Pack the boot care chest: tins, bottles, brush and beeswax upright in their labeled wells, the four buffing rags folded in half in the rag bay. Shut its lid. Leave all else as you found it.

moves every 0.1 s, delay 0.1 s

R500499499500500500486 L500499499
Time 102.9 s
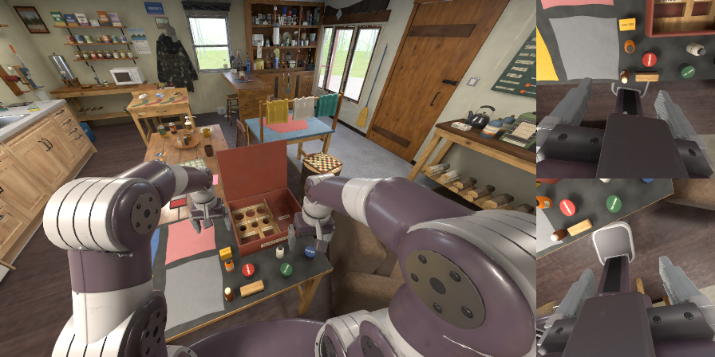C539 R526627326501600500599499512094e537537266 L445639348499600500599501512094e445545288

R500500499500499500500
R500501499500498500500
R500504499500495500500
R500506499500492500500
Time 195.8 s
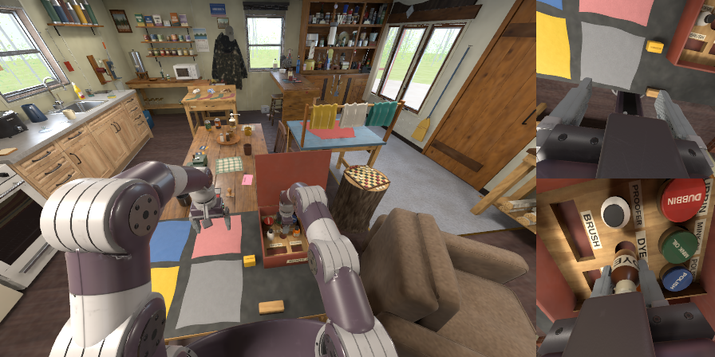C539 R518702391500600500488500599037e525597340 L446638347499600500599501512094e445545287

R501504499
R500504499
R500505499
R500505499
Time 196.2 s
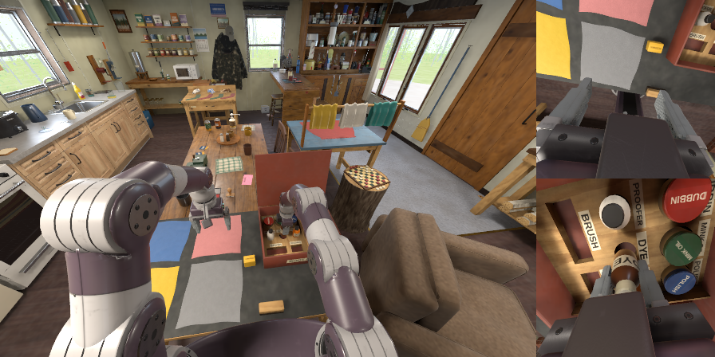C539 R519704391500600500488500599037e525599341 L446638347499600500599501512094e445545287

R500504499
R500504499
R500504499
R500505498
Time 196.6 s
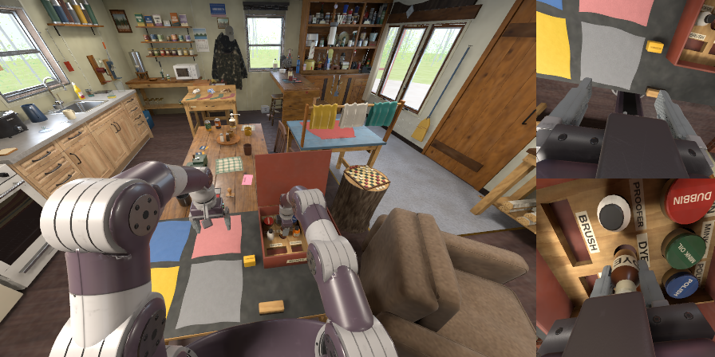C539 R519707391500600500488500599037e525601341 L446638347499600500599501512094e445545287

R500505498
R500505499
R500504500
R500504499
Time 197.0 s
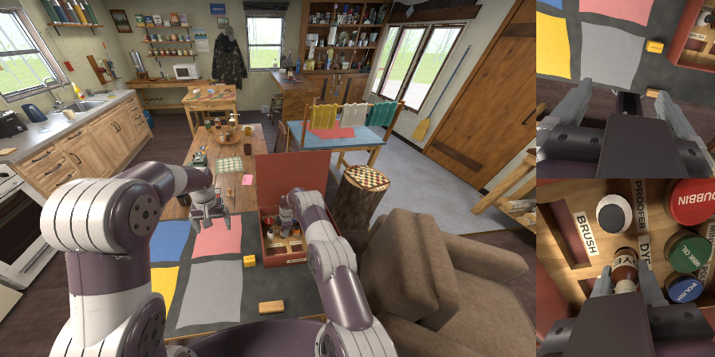C539 R519709391500600500488500599037e525603342 L446638347499600500599501512094e445545287

R500505499
R500505499
R500505499
R500504499
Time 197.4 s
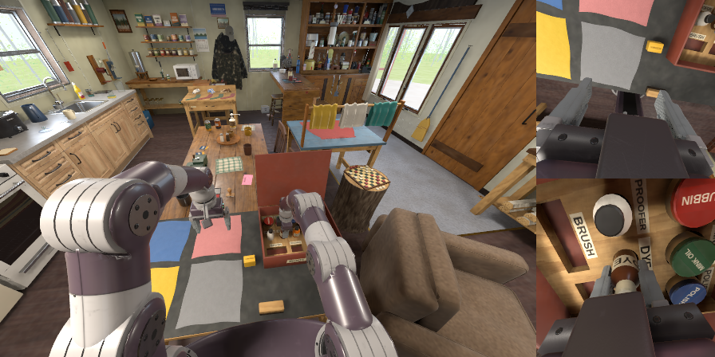C539 R519712391500600500488500599037e525606342 L446638347499600500599501512094e445545287

R500504499
R500505499
R500505499
R500499499
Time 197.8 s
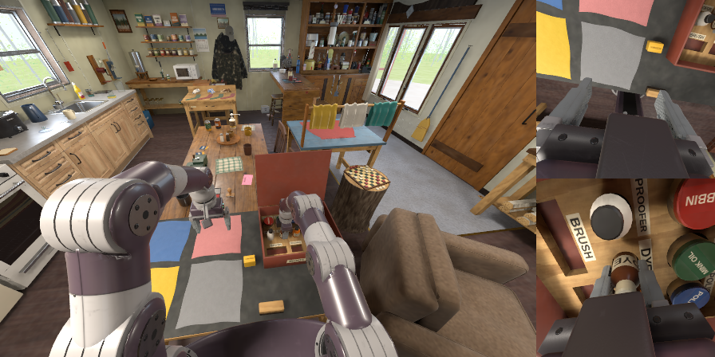C539 R519714392500600500488500599037e525607342 L446638348499600500599500512094e445545287

hold
R500499499
hold
hold
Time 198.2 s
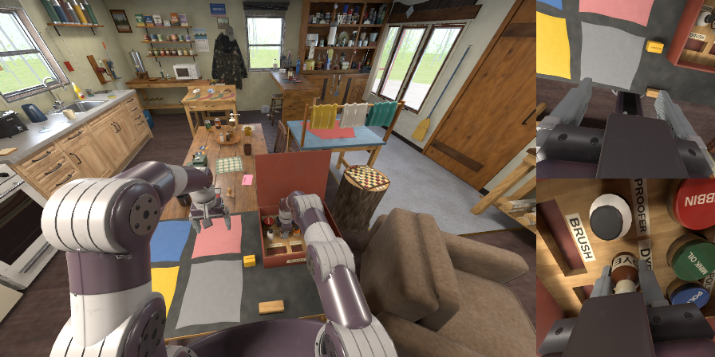C539 R518714391500600500488500599037e525607342 L446638347499600500599501512094e445545287

hold
R500499499500500500517
R500499499
hold
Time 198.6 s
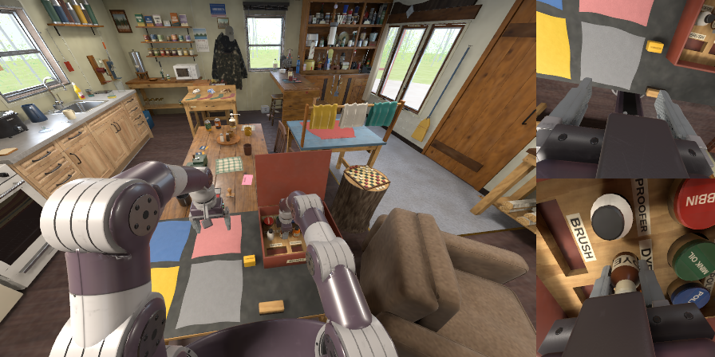C539 R518714391500600500488500599054e525607342 L446638347499600500599501512094e445545287

hold
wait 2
R501495499
R500490499
R500482499
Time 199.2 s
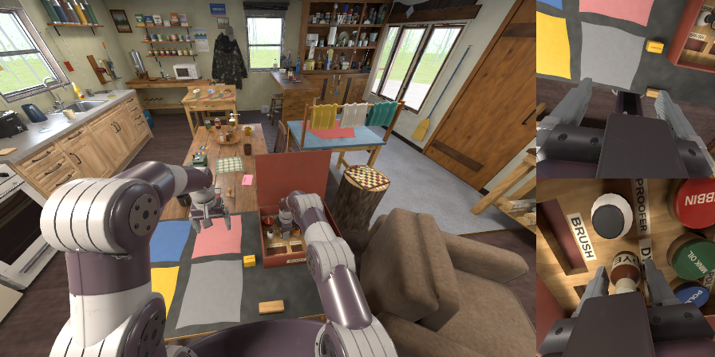C539 R519712391500600500488500599054e525605342 L446638347499600500599501512094e445545287

R500474499
R500464498
R499458496
R497459486
